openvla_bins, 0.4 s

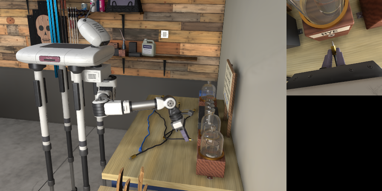R 235 229 1441, 44 88 20, -21 32 -92, 14. Base. Camera 728, 1 -95 -32

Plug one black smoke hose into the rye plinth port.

130 129 128 128 127 128 0 128 128 128
